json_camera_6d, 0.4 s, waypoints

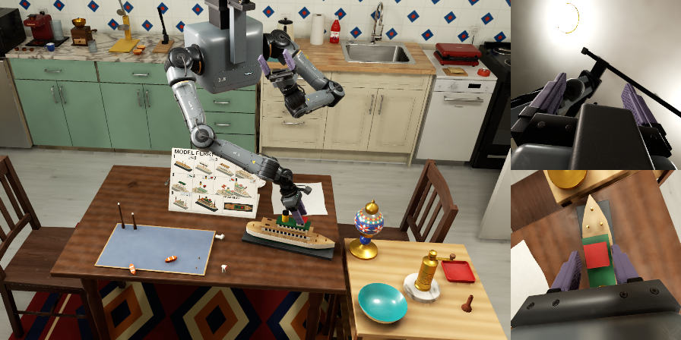R 193 196 1875, 42 81 41, -29 54 -79, 50. L 67 -420 1660, -43 -66 -61, 85 -7 -53, 94. Base. Camera 1379, 1 -83 -56
{"right": {"position": [0.193, 0.196, 1.875], "rotation": [0.863, -0.211, -0.459, -0.288, 0.542, -0.789], "gripper": 0.050}, "left": {"position": [0.067, -0.420, 1.660], "rotation": [-0.310, 0.745, -0.590, 0.846, -0.068, -0.529], "gripper": 0.094}, "base": [0.000, 0.000, 0.000]}

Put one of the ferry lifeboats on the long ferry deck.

{"right": {"position": [0.147, 0.159, 1.836], "rotation": [0.773, -0.101, -0.626, -0.512, 0.483, -0.710], "gripper": 0.042}, "left": {"position": [0.067, -0.420, 1.660], "rotation": [-0.310, 0.745, -0.591, 0.846, -0.068, -0.529], "gripper": 0.094}, "base": [0.000, 0.000, 0.000]}
